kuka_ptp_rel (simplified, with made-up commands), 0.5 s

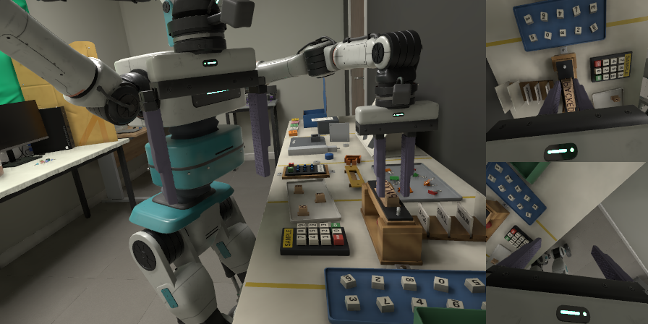R joints -19 126 29 112 -57 82 -117, 385 -331 240, 0 -1 -100, -48 -88 0, 128. L joints 96 -5 -97 46 100 -88 -17, 562 -25 123, 0 0 -100, -93 -38 0, 32. Torso joints 331. Base. Camera 639 -630 378, -55 78 -29, 83 54 -12

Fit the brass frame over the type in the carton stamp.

R: PTP_REL {A1 0.00, A2 -0.09, A3 -0.06, A4 0.01, A5 -0.07, A6 -0.02, A7 -0.04}
L: PTP_REL {A1 4.45, A2 24.11, A3 -0.89, A4 32.81, A5 0.85, A6 1.18, A7 8.26}
L: GRIP(54.0)
